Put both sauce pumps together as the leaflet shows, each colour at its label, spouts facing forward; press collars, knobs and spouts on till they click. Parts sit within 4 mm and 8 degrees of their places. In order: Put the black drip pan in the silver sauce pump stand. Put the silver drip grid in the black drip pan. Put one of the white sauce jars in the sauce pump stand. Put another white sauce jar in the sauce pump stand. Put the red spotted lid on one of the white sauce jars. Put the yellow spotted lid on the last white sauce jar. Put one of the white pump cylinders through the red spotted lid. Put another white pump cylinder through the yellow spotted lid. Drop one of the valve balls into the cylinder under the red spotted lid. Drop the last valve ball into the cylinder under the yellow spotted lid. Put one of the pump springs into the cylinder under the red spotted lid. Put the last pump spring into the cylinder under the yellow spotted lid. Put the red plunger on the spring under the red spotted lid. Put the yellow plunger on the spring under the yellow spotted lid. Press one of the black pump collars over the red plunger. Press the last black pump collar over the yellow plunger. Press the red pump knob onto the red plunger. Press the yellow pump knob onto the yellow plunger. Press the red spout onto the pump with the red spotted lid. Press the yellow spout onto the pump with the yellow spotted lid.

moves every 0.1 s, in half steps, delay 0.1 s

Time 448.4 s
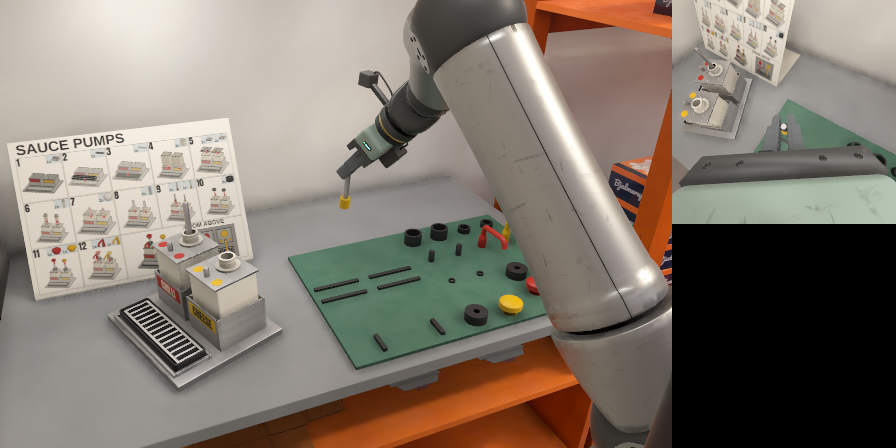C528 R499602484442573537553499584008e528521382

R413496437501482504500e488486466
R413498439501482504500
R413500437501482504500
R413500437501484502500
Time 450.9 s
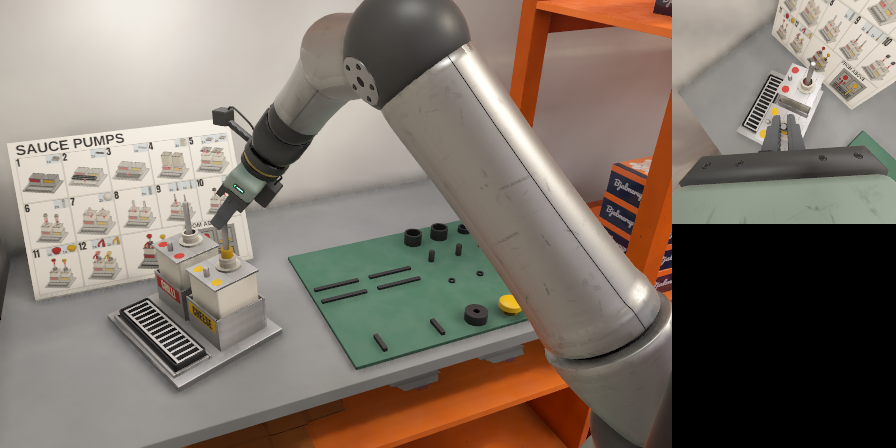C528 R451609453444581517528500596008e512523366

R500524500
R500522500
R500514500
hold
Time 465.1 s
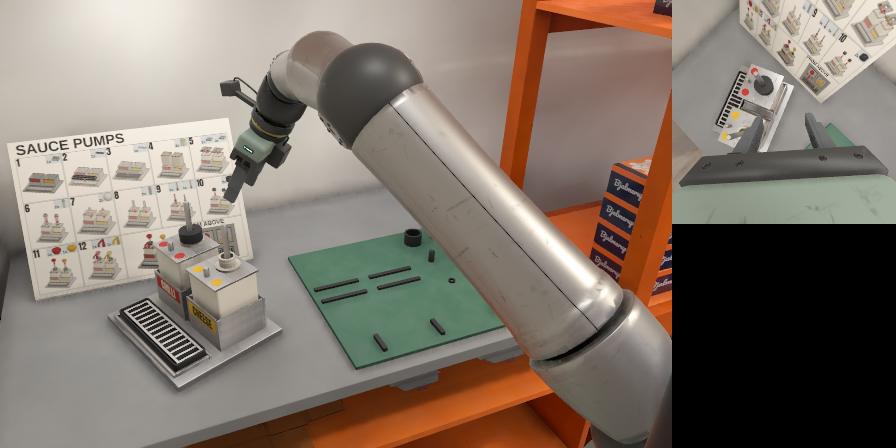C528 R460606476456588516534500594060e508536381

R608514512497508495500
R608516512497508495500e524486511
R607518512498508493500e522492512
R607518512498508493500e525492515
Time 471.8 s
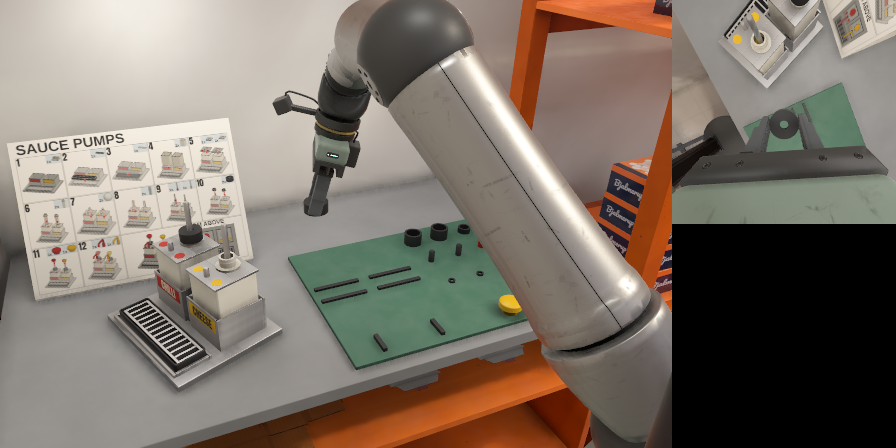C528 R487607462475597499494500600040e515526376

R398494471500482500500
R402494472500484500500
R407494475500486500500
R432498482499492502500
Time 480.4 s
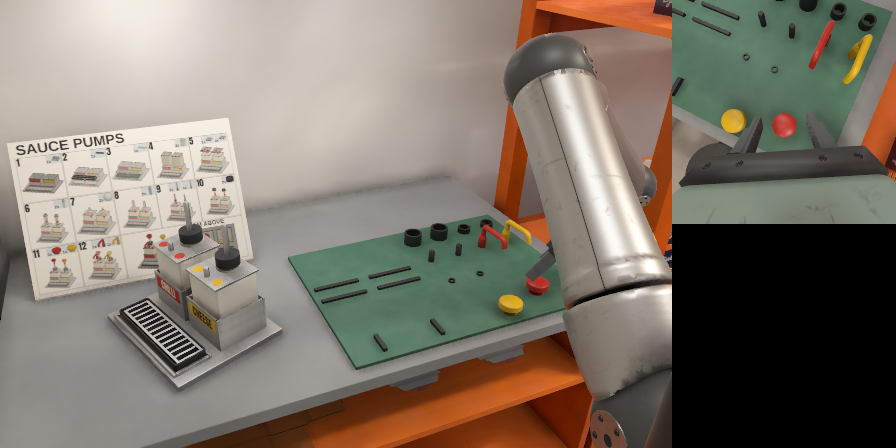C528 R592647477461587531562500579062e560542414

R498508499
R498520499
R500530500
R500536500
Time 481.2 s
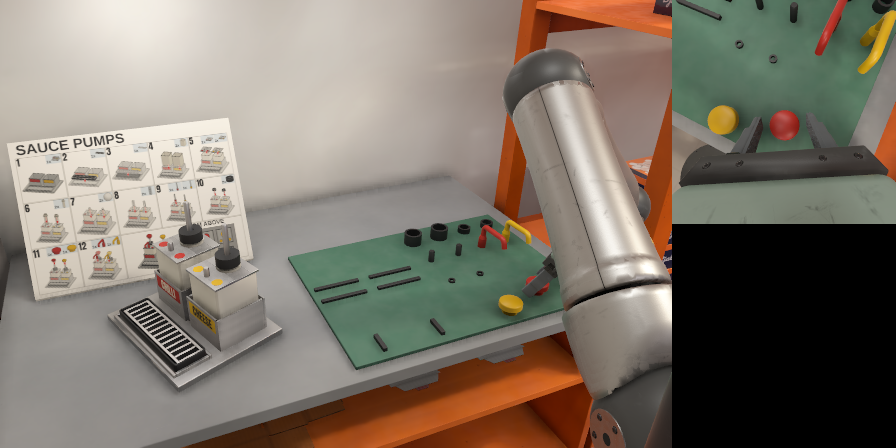C528 R592657477461587531562500579062e561546417

R500500500
R500500500500500500467
hold
hold
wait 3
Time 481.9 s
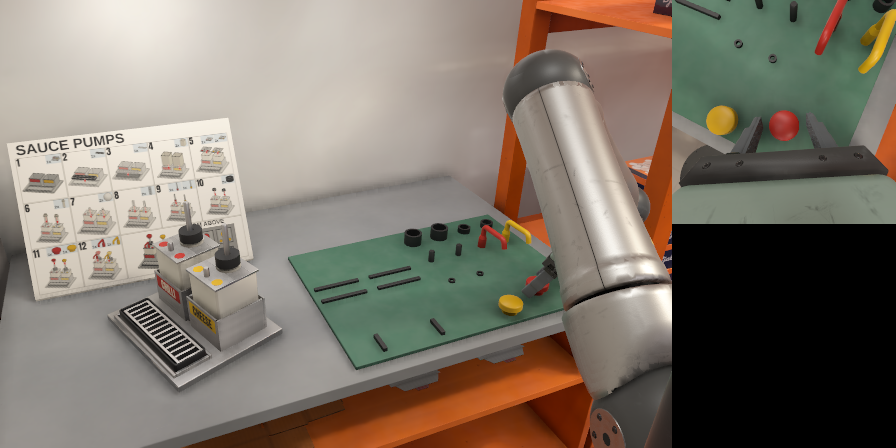C528 R592657477461587531562500579062e561547417

hold
hold
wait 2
R500486500e493494496
R500466500e490482489
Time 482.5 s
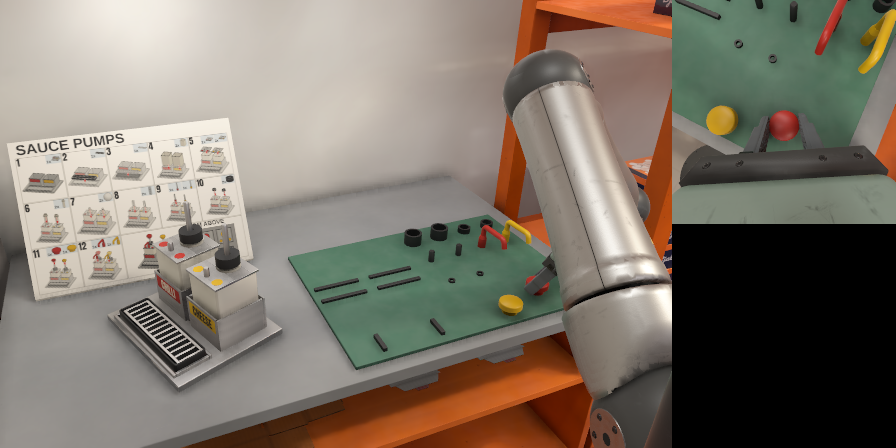C528 R592656477461587531562500579040e561547417

R496438499e490464477
R492418500e484452467
R469412498500498500500e474448458
R447418498500496500500e465448453
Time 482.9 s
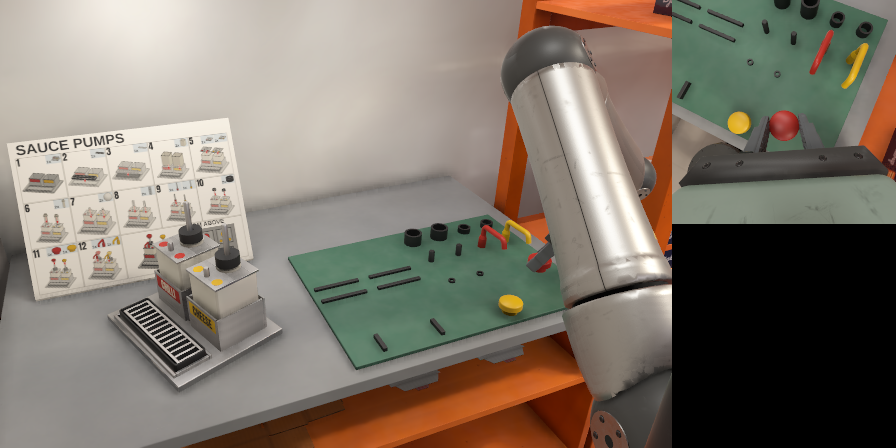C528 R590641477461587531562500579040e558539412

R428428499500494500500e459454452
R416438498500492500500e457460453
R408450496500492500500
R404458497500492500500
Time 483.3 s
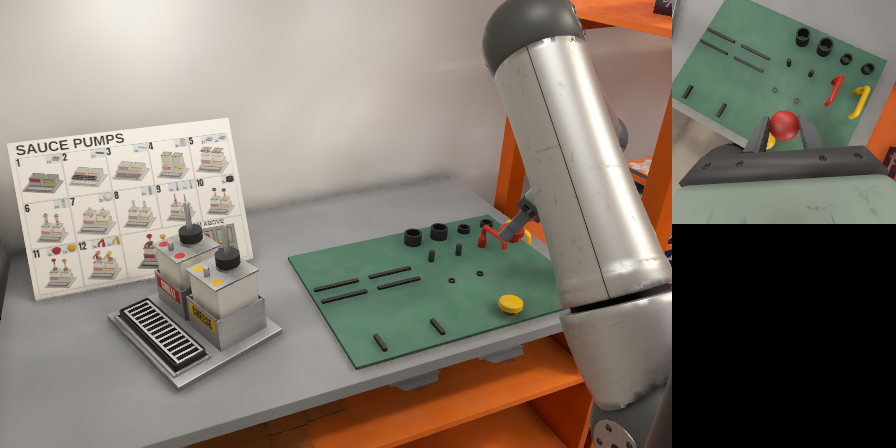C528 R573626477460587529558499582040e549529402

R401464498499492502500
R399468498499492502500
R399470498500492500500
R397472499500492500500e460490464
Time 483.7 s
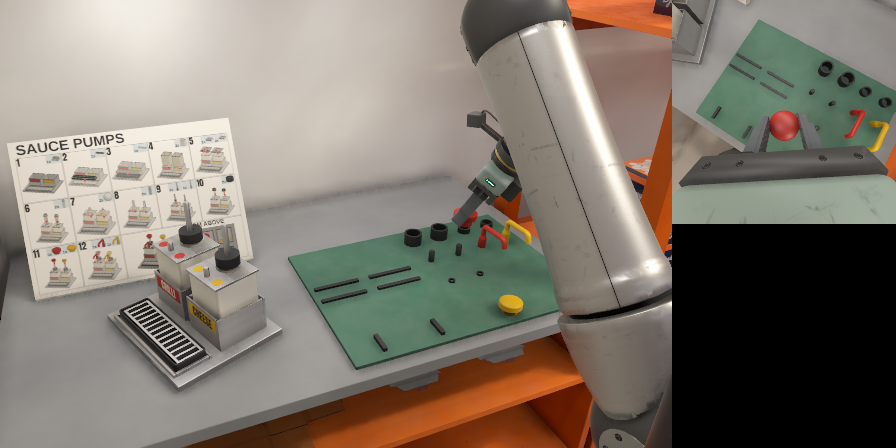C528 R551618476457586527553500585040e541522392

R397476497500492500500e461494469
R397478497500492500500e466496472
R397480497500494500500e467498475
R397482499500494500500e467502477
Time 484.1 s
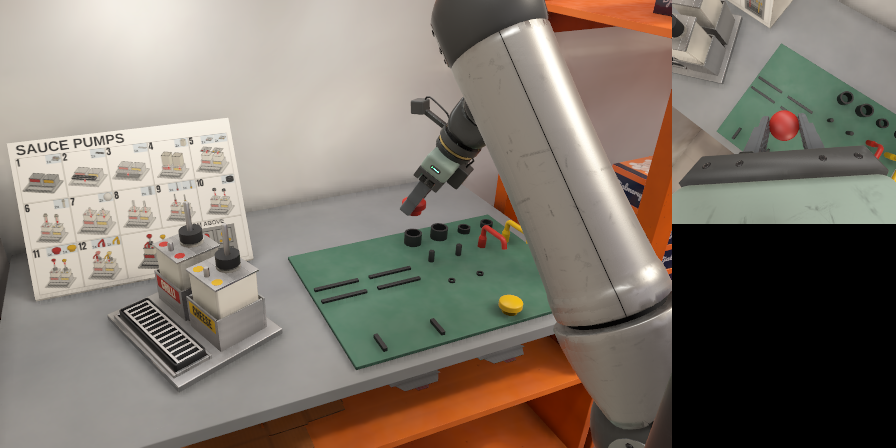C528 R528613475456587524548500588040e533521384

R395482499500492500500e468504481
R397484497499492502500e467508483
R397486497499492502500
R395488497502492501500
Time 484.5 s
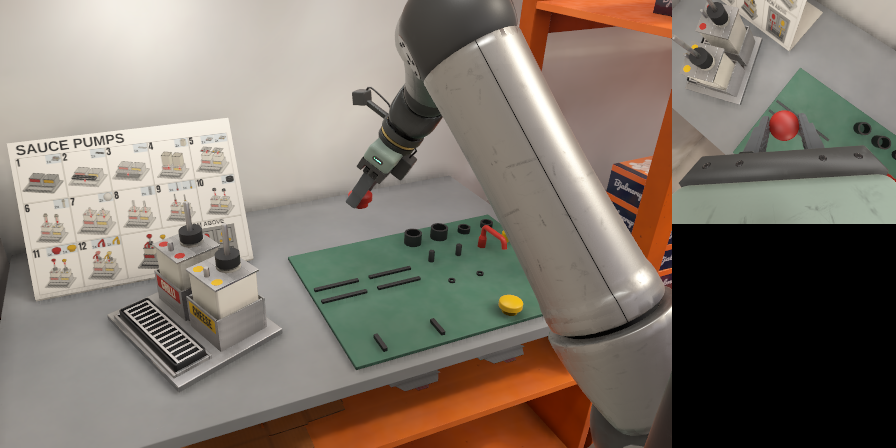C528 R505609475455587521543500590040e525522380

R395488497502492501500
R395488497500494500500
R397490499500494500500
R395490499500492500500e461530500
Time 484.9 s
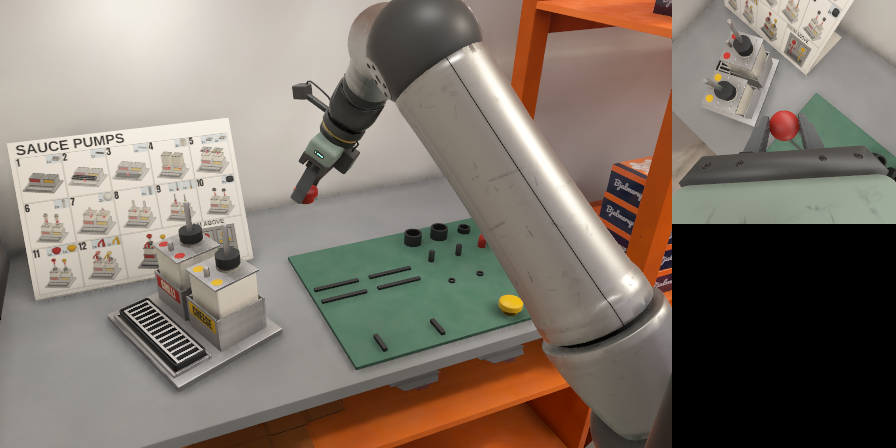C528 R481606474454587519538500593040e518525378

R395492497499492502500e458534501
R395492497501494502500
R397492497502494501500
R397494497500494500500
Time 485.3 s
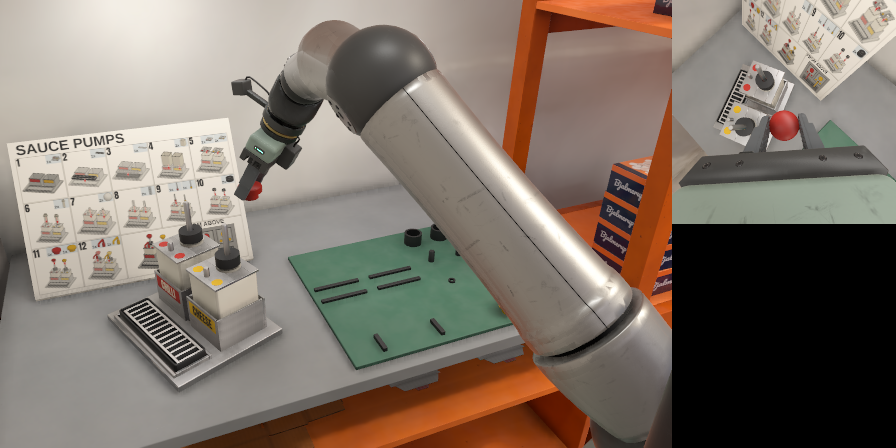C528 R457604474453587516532500595040e509533379

R399496498499494502500
R409496499500494500500
R432496500
R456500501
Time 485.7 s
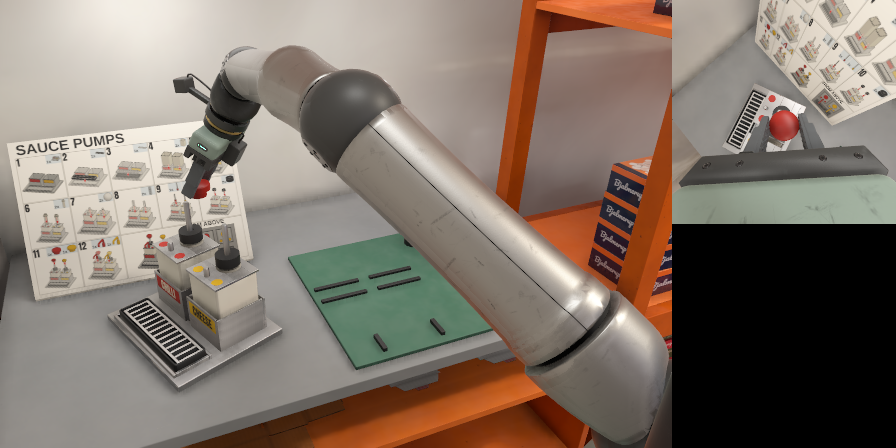C528 R436603473453587514528500596040e503543383

R482500499501500502500
hold
R500498500
hold
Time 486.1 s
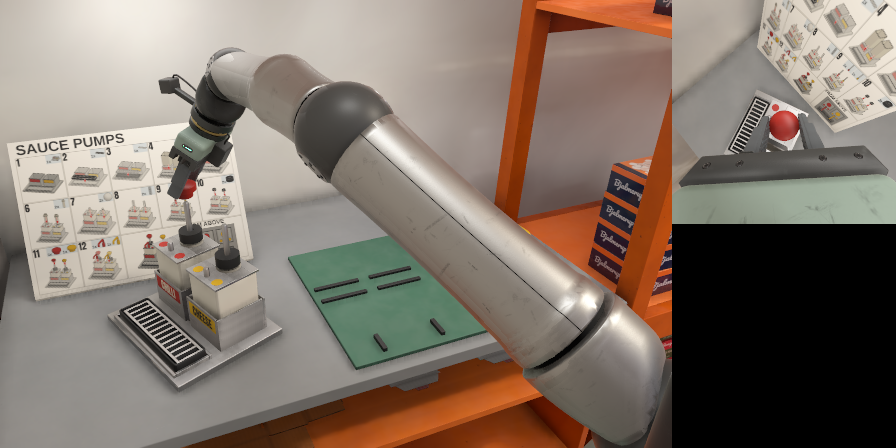C528 R432603473452587514528500596040e501546384

hold
R500506500
R502512501
R500514500
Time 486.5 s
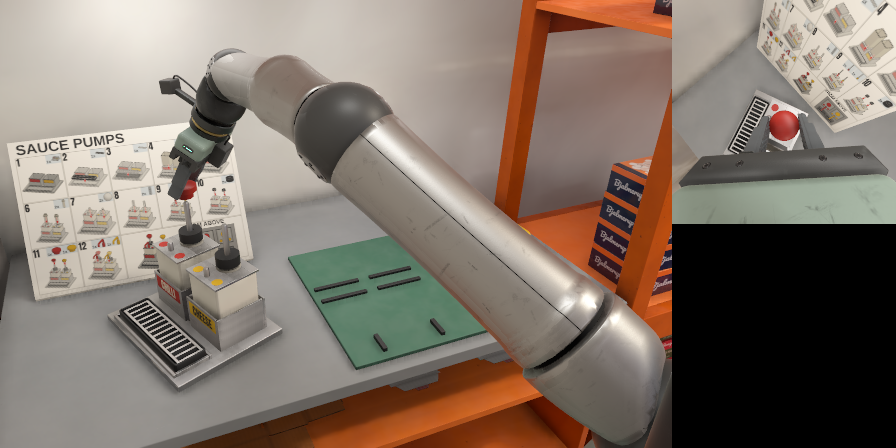C528 R432604473452587514528500596040e501547384

R500514500
R500514500
R500512500
hold
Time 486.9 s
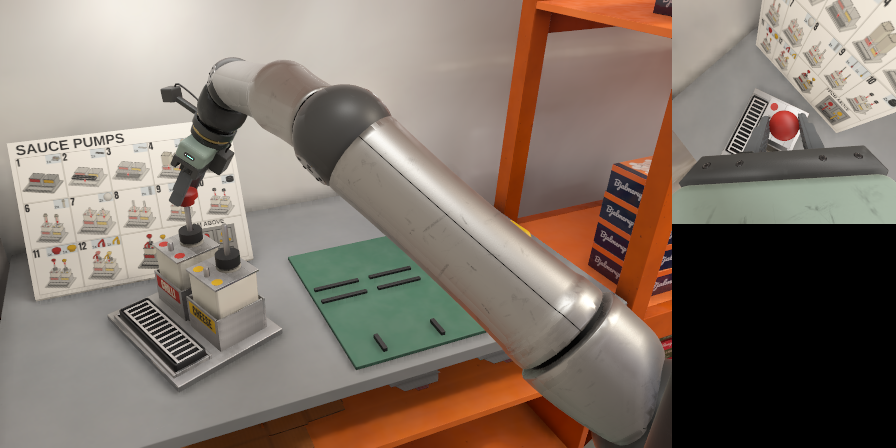C528 R432607473452587514528500596040e501547384

hold
hold
R502506501
R502512501
R500516500
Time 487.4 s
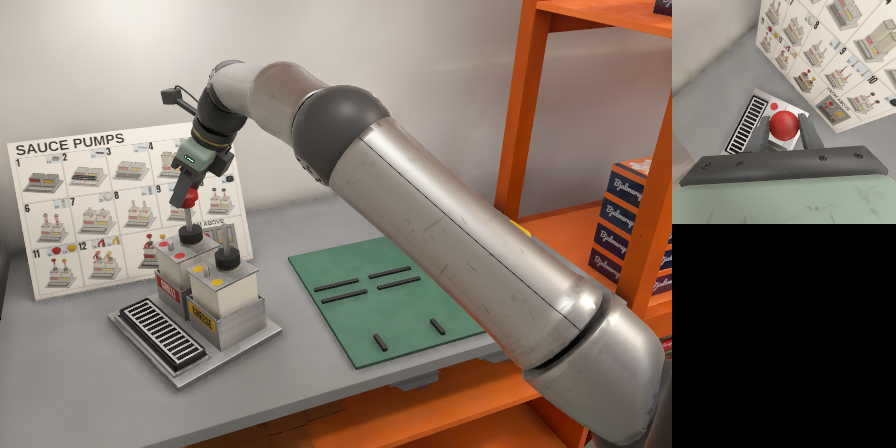C528 R433608473452587514528500596040e501547384

R500518500
R500524500e492512500
R500528500e491514502
R499528502e493514502
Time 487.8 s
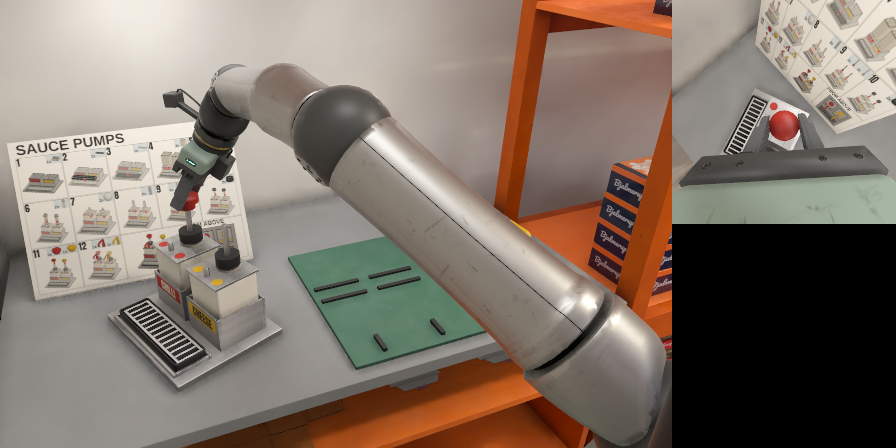C528 R433609473451586515528499596040e500548384

R499526502
R499520502
R499512502
R499506502
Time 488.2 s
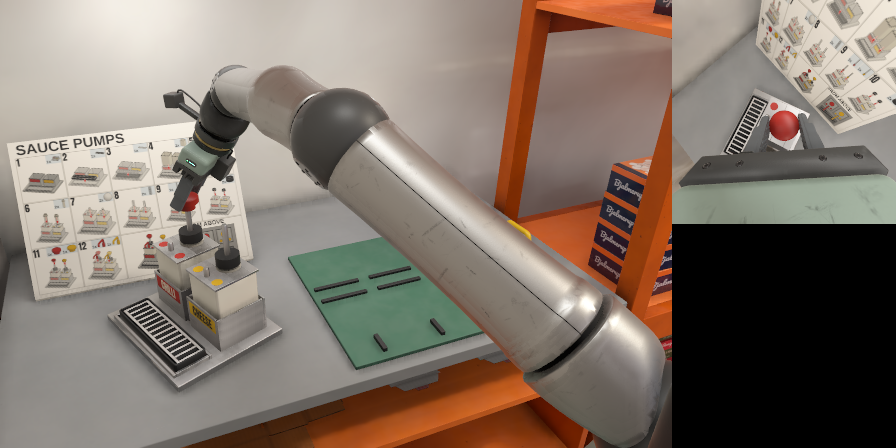C528 R433609473451586515528500596040e500548384

R499500502499500498500
hold
hold
hold
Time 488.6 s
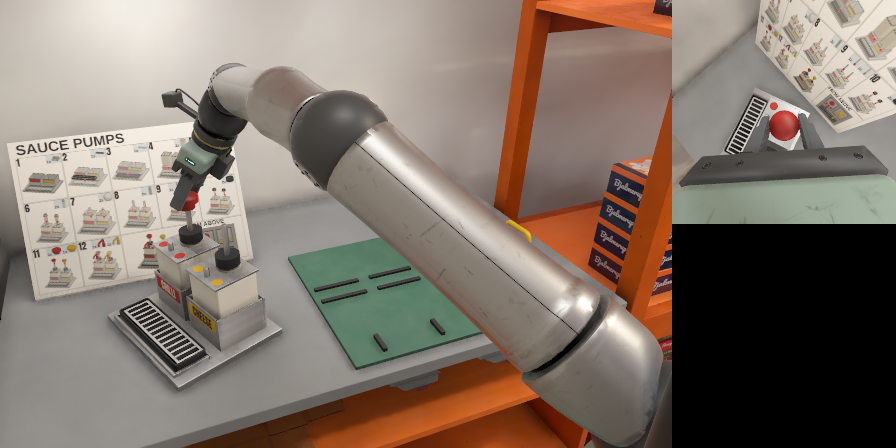C528 R433609473452587514528500596040e500549384

R500500500500500500512
hold
hold
hold
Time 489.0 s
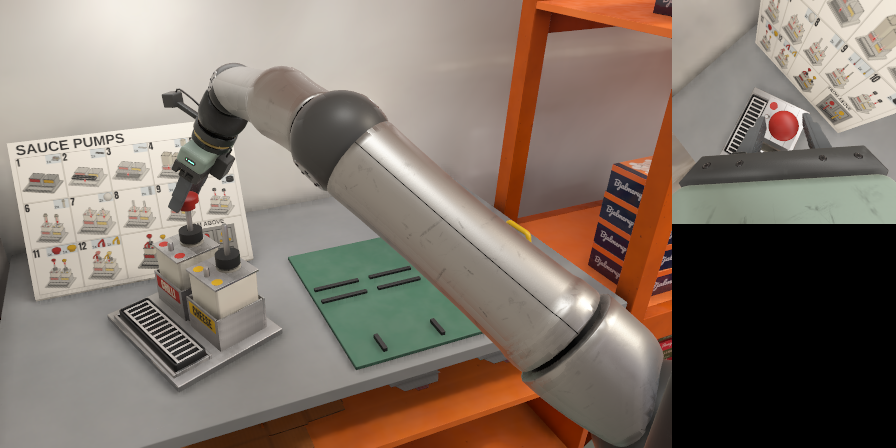C528 R433609473452587514528500596052e500549384

R500492500
R500478500
R504468499
R511466499
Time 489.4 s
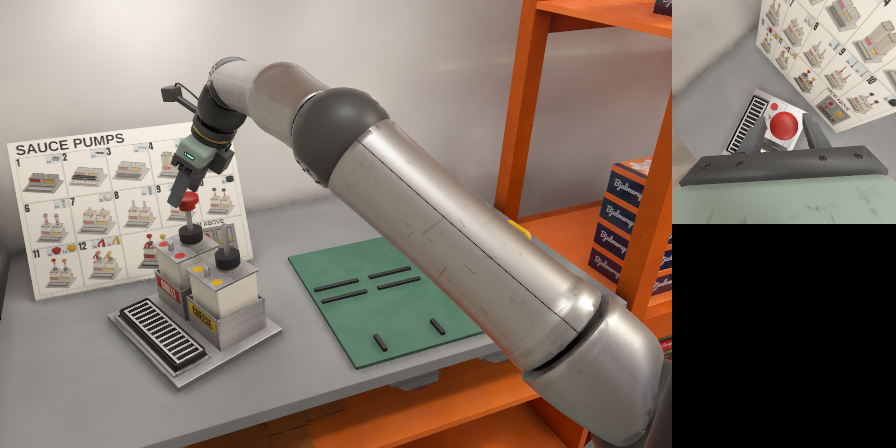C528 R433606473452587514528500596052e501548384

R532474498501500498500
R561486496499502496500
R585494492497504495510
R600502491497502495500
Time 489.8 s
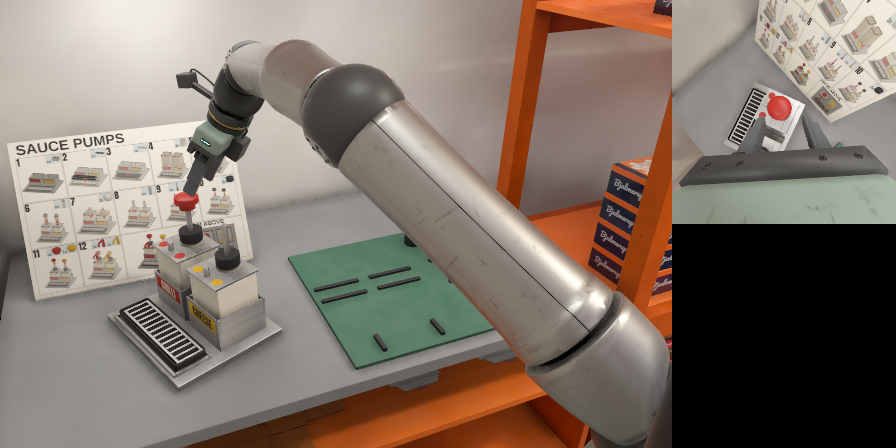C528 R443601472454588514529500596052e503542382

R604508491498502493500e525456478
R606510491498502493500e522464479
R604512491498502493500
R605514493498504493500
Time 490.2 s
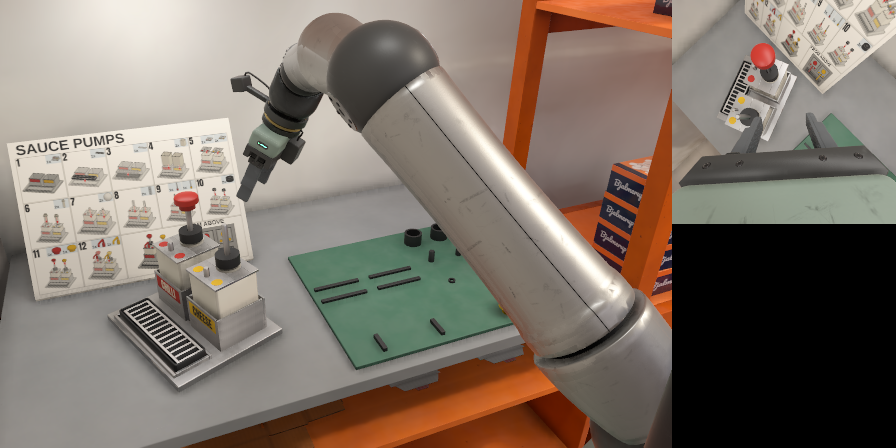C528 R466603470458590514531500595062e510531377

R603516492498504493500
R602518490498502493500
R604520491498502493500
R603522492498502493500
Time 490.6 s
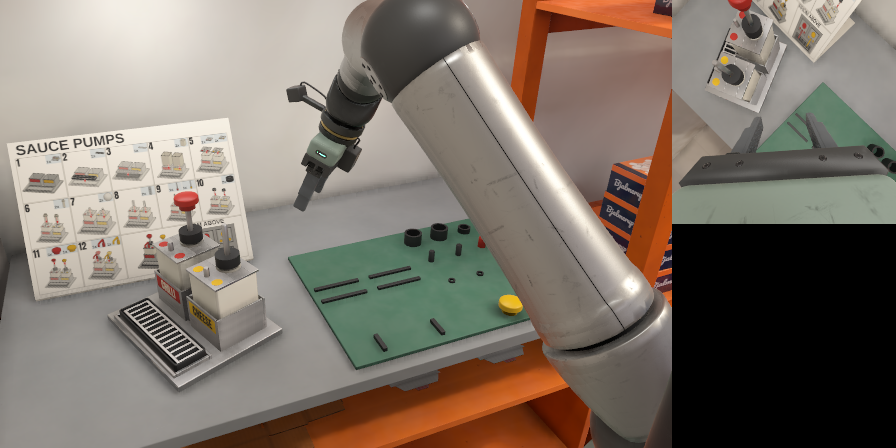C528 R489607469462592513533500594062e517524375

R602524492498502493500e523488506
R603524492497502495500e521490508
R602526490497502495500
R602528492498504493500
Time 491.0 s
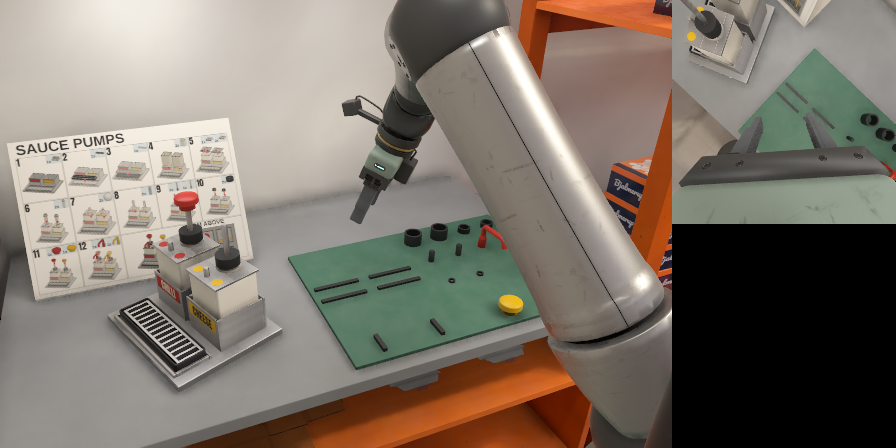C528 R513612467466593513535500594062e523521377

R602530492498504493500
R600532491497502495500
R600536491497502495500
R598540491498502493500
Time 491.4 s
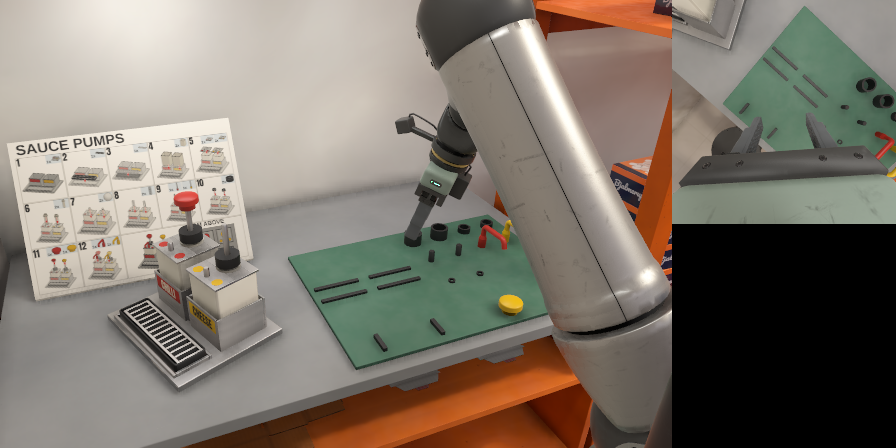C528 R535619465470595512537500593062e529520381

R595542492e518516534
R593546492499502496500
R591552493497504495500
R587556492
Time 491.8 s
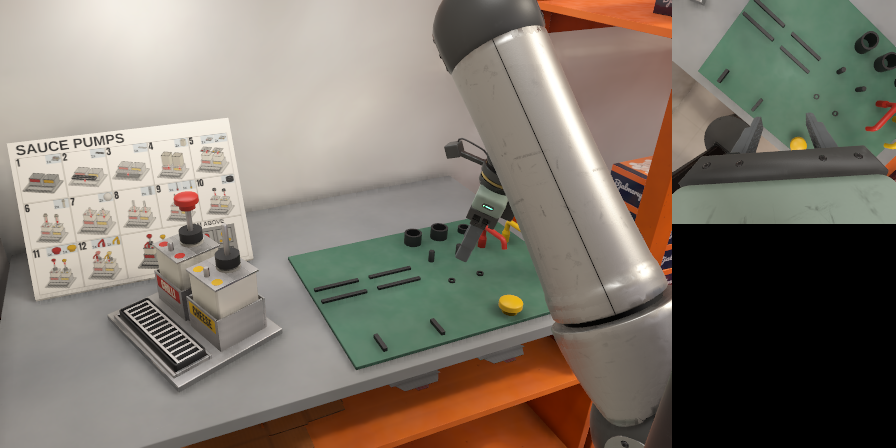C528 R556629463474596511538500592062e534523389

R581562493499502496500
R570566494
R551560497
R532544498
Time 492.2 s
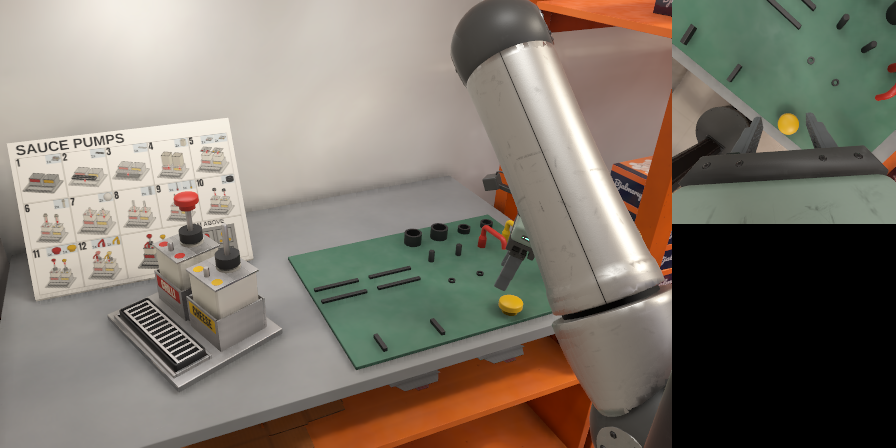C528 R573643462476596510539500592062e541530400

R513524497
R504510499
hold
hold
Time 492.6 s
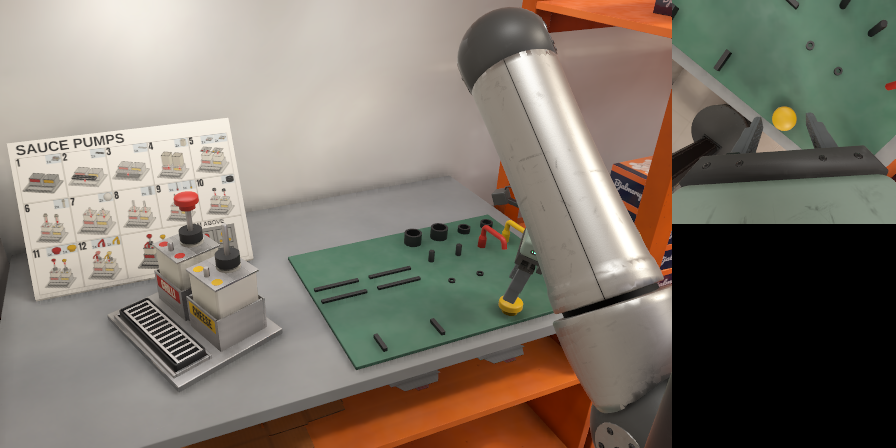C528 R576648461476596511539500592062e544533404

hold
R500508500
R498520499
R498532501e493522517
R499536502
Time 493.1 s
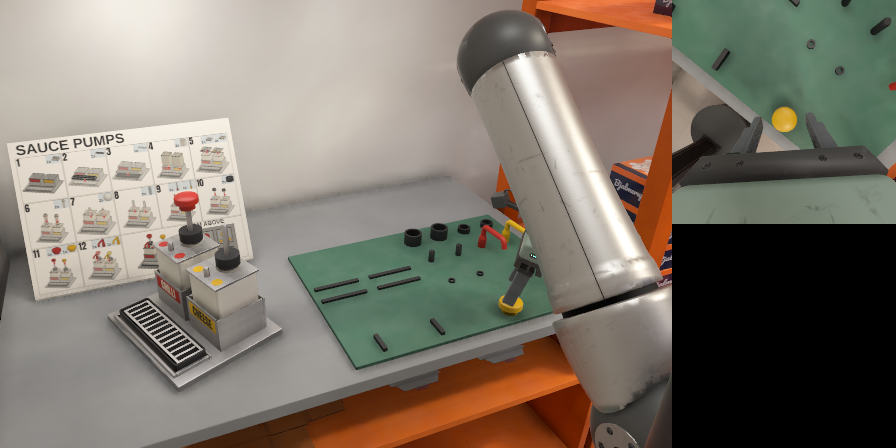C528 R576650461476596510539500592062e544534405

R500532500
R502522501
R500512500
hold
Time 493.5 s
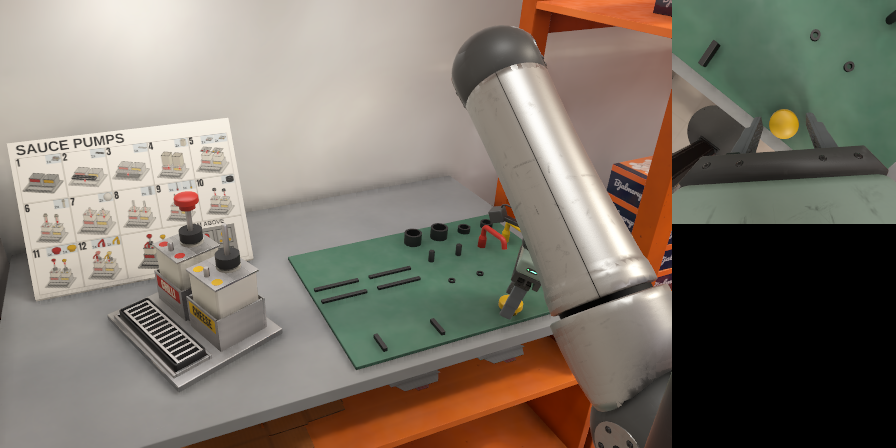C528 R576657461476596510539500592062e543538408

hold
R500500500498500499468
hold
hold
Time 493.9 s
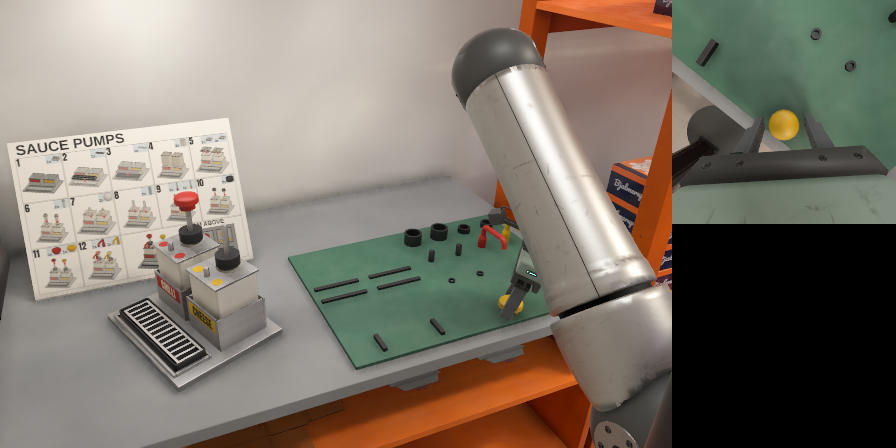C528 R576657461476597510539500592042e543539409

hold
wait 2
R500484500
R498464499
R496438499
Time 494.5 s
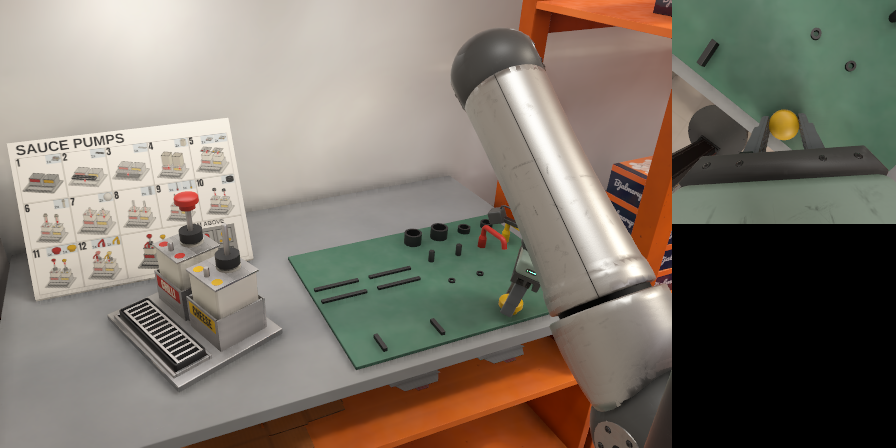C528 R576656462476597510539500592040e543538408

R494416500
R476408498
R453412496500498500500e472454441
R433422495
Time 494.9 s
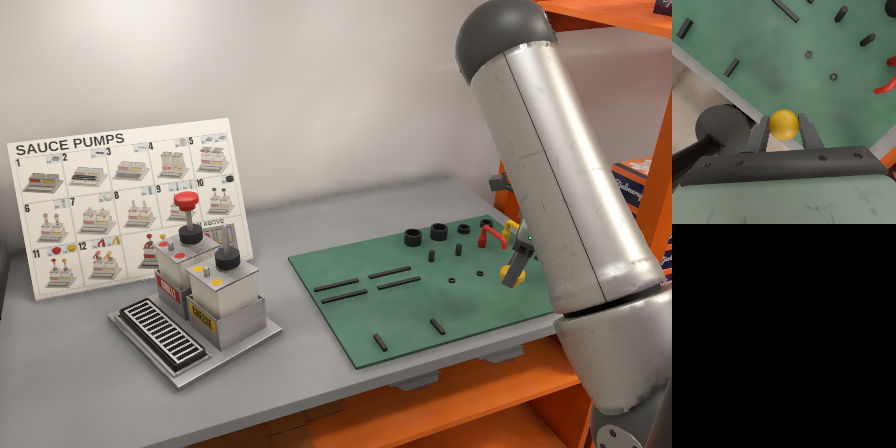C528 R573639461476597510539500592040e542528399

R421434495500498500500
R410444495500496500500
R405452493500496500500
R402460495
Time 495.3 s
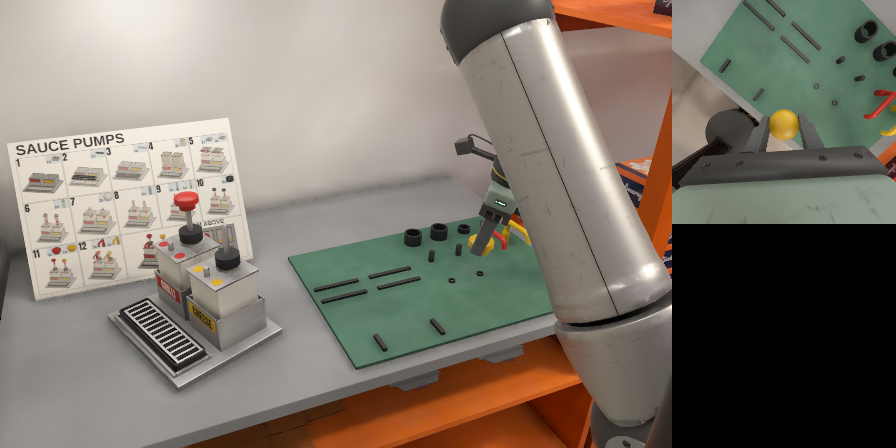C528 R556623460476597510537500593040e535520385

R402464495500496500500e468492458
R400468494
R396472493500498500500
R396476493499496502500
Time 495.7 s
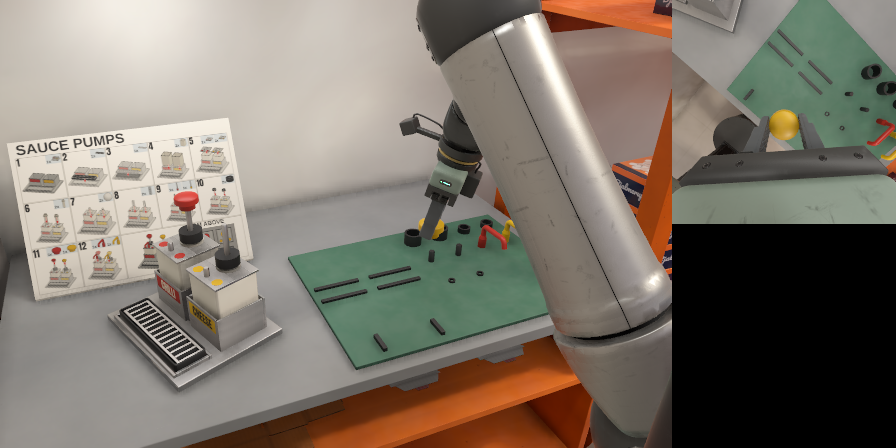C528 R534615459476597509535500594040e528518375

R398478494
R396480493500496500500
R394482492e463514478
R396484493500498500500e461518481
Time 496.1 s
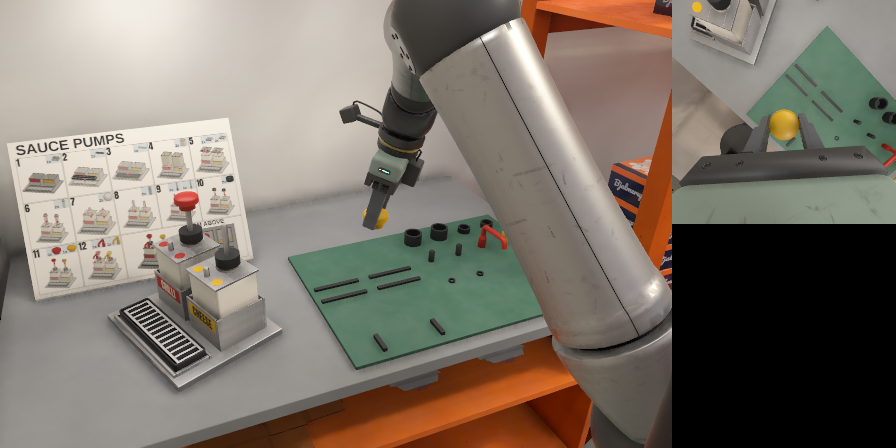C528 R511610457476597508533500595040e522518369

R396486493499496502500e464518486
R394488492
R392488494502498501500
R394490492502496501500
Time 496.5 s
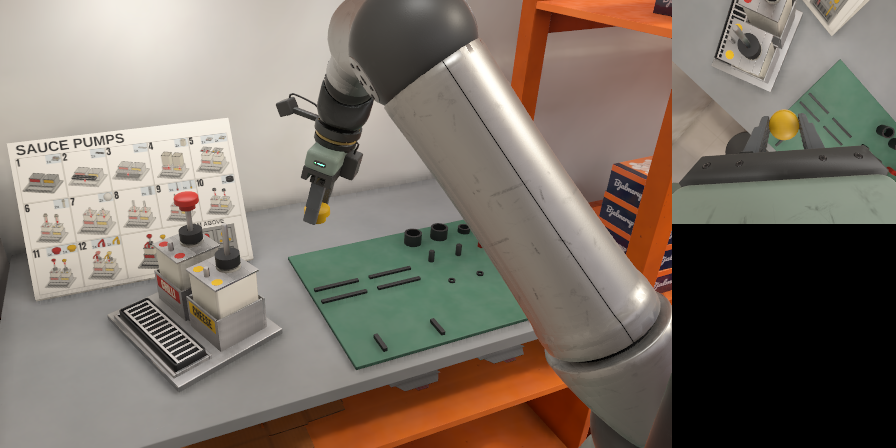C528 R487606455475597508531500595040e513522365

R396490493
R400494494499498502500
R406496494
R431498496500498500500
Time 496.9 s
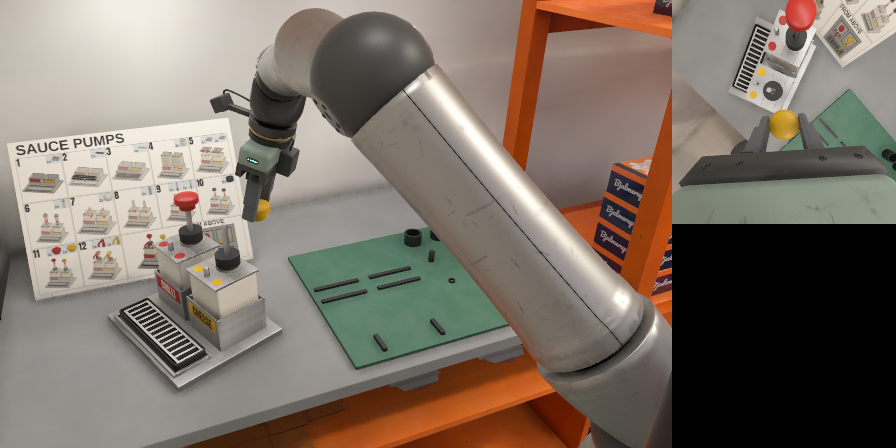C528 R464604454475597507529500596040e505529365

R457498497
R481498501
hold
hold
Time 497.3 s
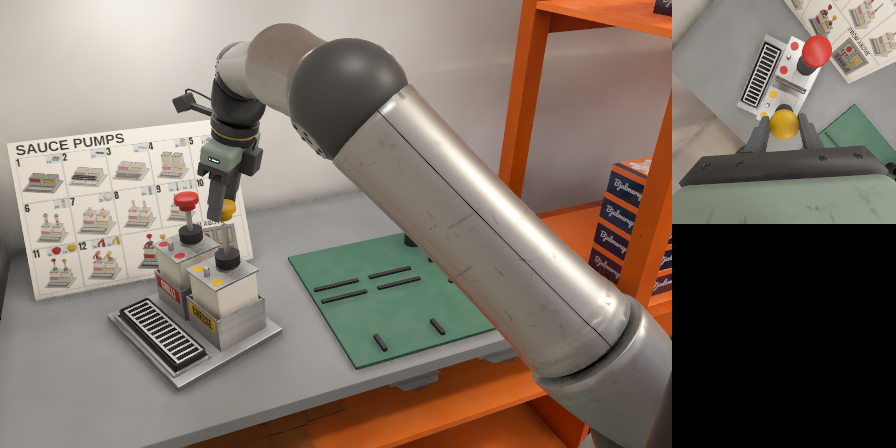C528 R453604453476597507528500596040e502533366

hold
R501506498
R501512498e493506494
R501514498
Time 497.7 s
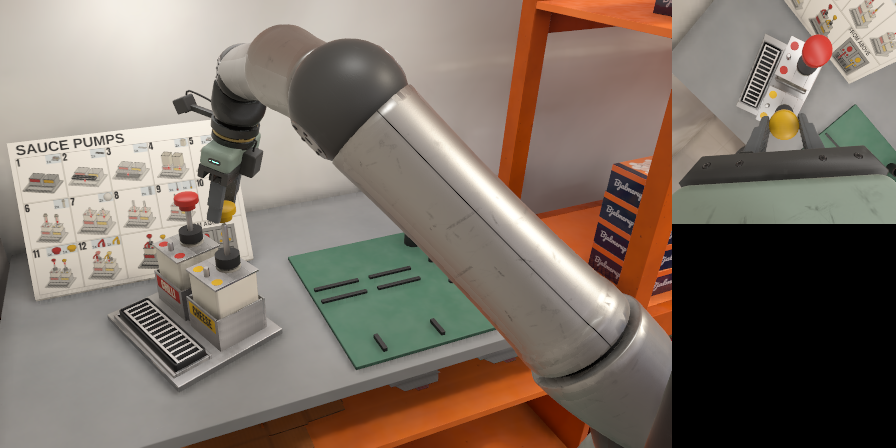C528 R453605453475597507528500596040e502533366

R500514500
R499514502
R500512500
R500506500
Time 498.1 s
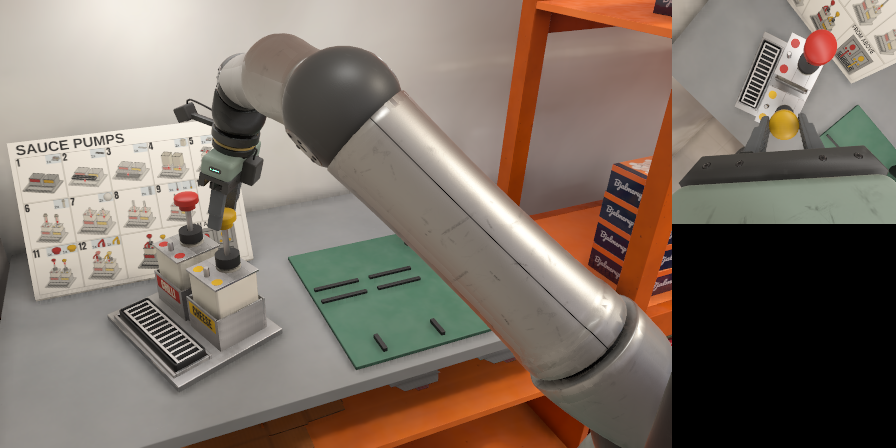C528 R453608453475597507528500596040e500534366

hold
hold
hold
R502506501
R502512501
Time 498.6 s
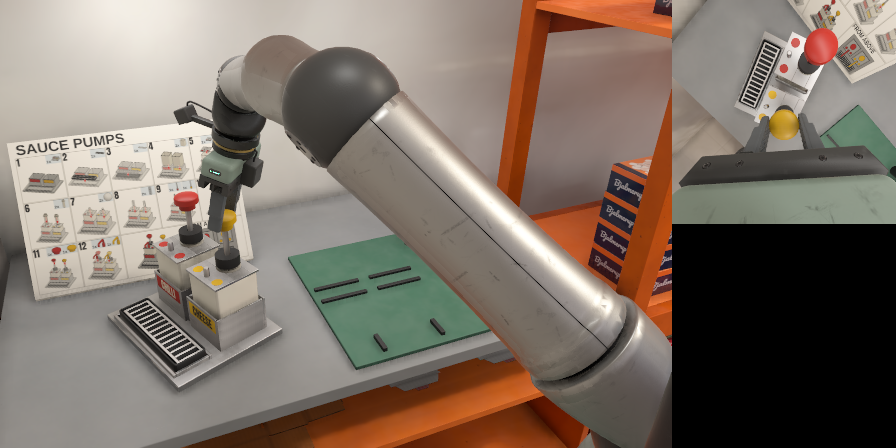C528 R453609453475597507528500596040e500535366

R500516500
R500518500
R500524500
R500528500
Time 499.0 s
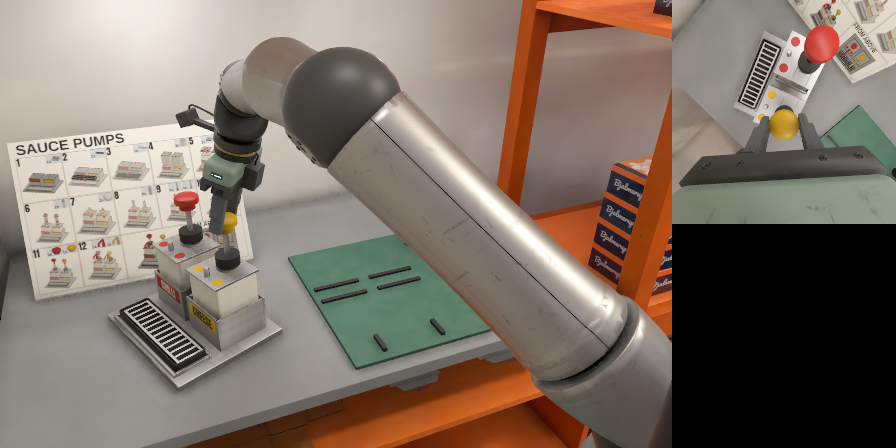C528 R453610453475596507528500596040e500535366

hold
hold
R498520499
R498512499
R499506502501500498500
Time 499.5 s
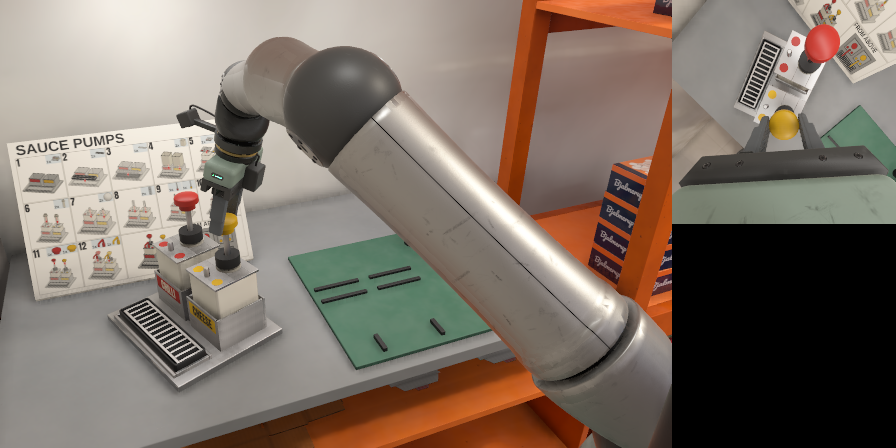C528 R453610453474596507528500596040e500535366

R499502502
R499500502
hold
hold
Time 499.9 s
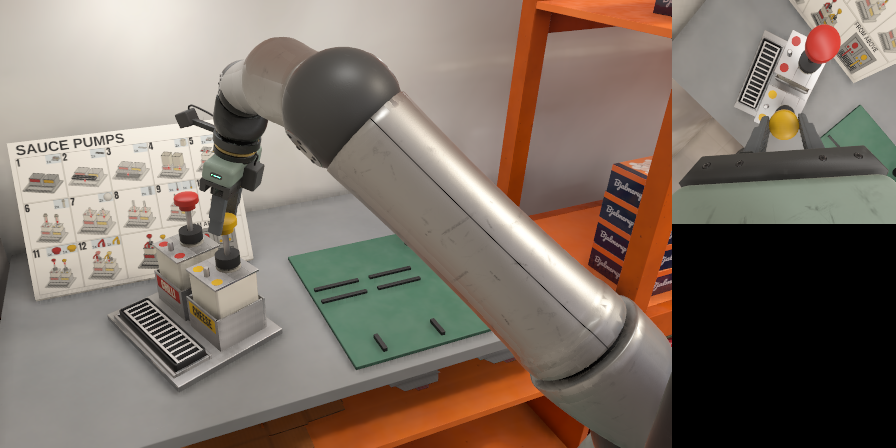C528 R453610453475597507528500596040e500535366

R499500502500500500512
hold
hold
hold
R500492500
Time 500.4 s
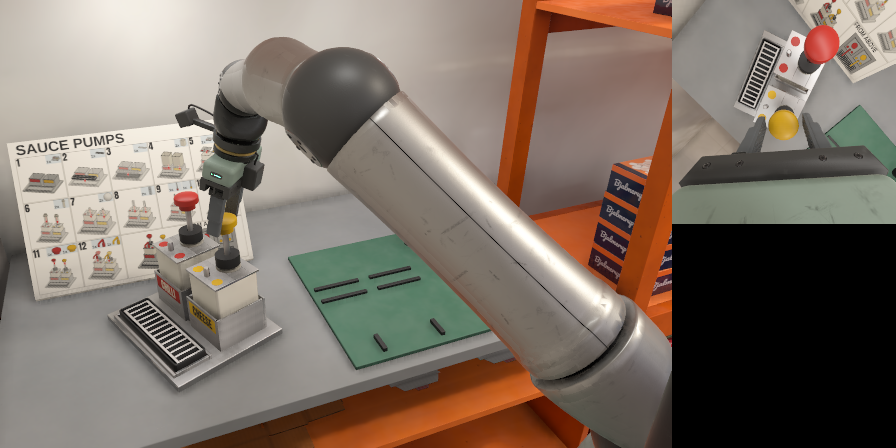C528 R453610453475597507528500596052e500535367

R500478500
R506466502500498500500
R513464506501494498500
R533470515503482495500
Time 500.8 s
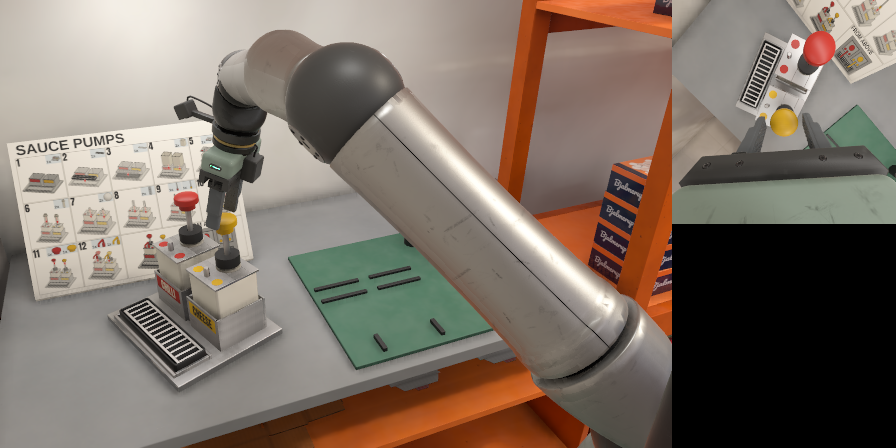C528 R453606453475597507527500596052e502533366

R563482527505466491500
R587492540506456491480e527490530
R596498544507450489500
R598500545509448488500
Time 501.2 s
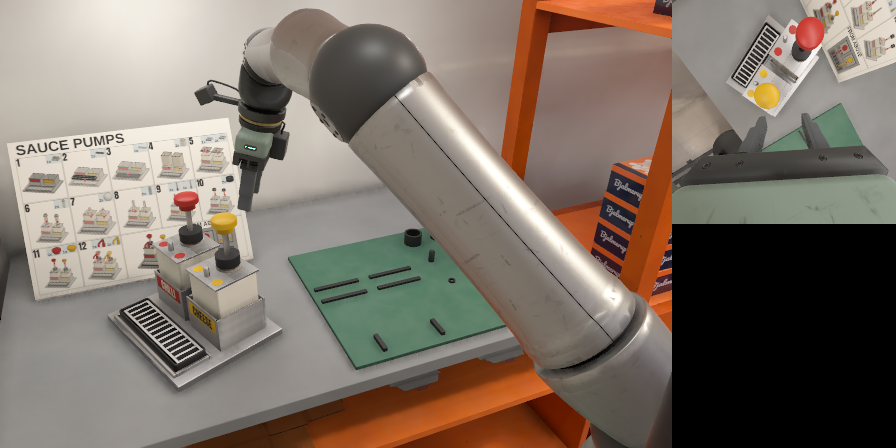C528 R466601459479598505504496600034e506531371

R601504548511448490500
R601506548510448492500
R599508547512450493500
R599510547514450493500e535492530
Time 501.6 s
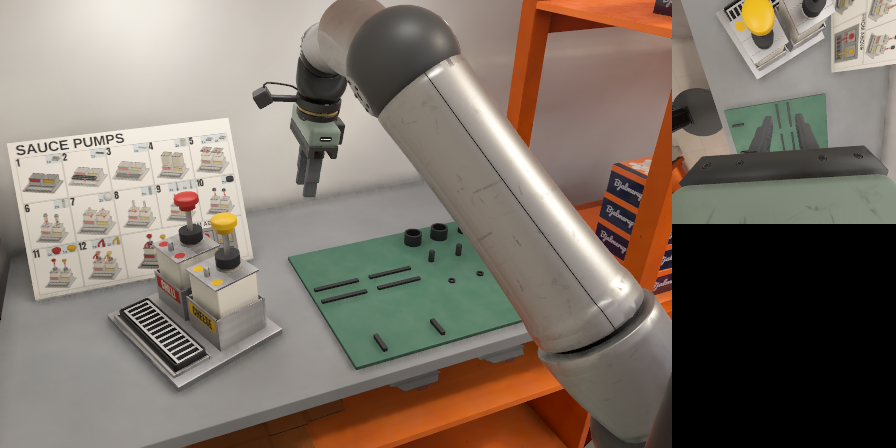C528 R488602469484599505464489593032e515528379

R597512547514448495500e537496533
R597516549514450495500
R597516549513450497500
R595518546513450499500
